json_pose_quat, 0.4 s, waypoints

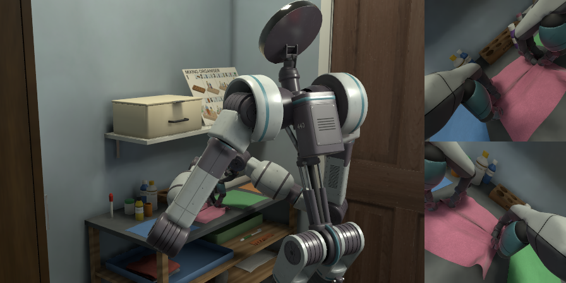R 557 38 18, 0 -1 -100, 90 43 0, 0, tips 25 56 146, 30 75 151, 6 60 151. L 504 201 21, 0 0 -100, -99 -13 0, 36, tips 21 -27 153, 30 -69 156, 6 -97 154. Base. Camera -1296 1068 718, 86 -47 -19, -48 -88 0
{"right": {"position": [0.557, 0.038, 0.018], "rotation": [0.005, 0.532, 0.847, -0.005], "gripper": 0.000, "thumb": [0.025, 0.056, 0.146], "index": [0.030, 0.075, 0.151], "middle": [0.006, 0.060, 0.151]}, "left": {"position": [0.504, 0.201, 0.021], "rotation": [0.001, -0.752, 0.659, 0.000], "gripper": 0.036, "thumb": [0.021, -0.027, 0.153], "index": [0.030, -0.069, 0.156], "middle": [0.006, -0.097, 0.154]}, "base": [0.000, 0.000, 0.000]}

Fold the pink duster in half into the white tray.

{"right": {"rotation": [0.004, 0.532, 0.846, -0.006], "thumb": [0.025, 0.071, 0.141], "index": [0.029, 0.064, 0.148], "middle": [0.007, 0.050, 0.148]}, "left": {"position": [0.502, 0.201, 0.017], "rotation": [-0.003, -0.751, 0.660, 0.006], "gripper": 0.000, "thumb": [0.024, -0.065, 0.142], "index": [0.028, -0.040, 0.144], "middle": [0.006, -0.083, 0.151]}}
